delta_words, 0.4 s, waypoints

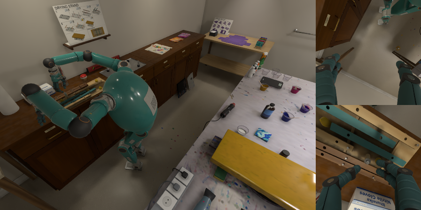R -790 753 1024, 0 100 0, -16 0 -99, 35, tips 0 -27 145, 12 26 147, -12 26 146. L -590 664 569, -1 100 0, 99 1 -16, 126, tips 0 75 145, 12 -74 146, -12 -74 147. Base. Camera 1007, 0 67 74, 100 0 0

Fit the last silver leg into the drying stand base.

R right 1 down 57 away 6 close 1t500500500i500500500m500500500 L right 0i500500500 B500500500
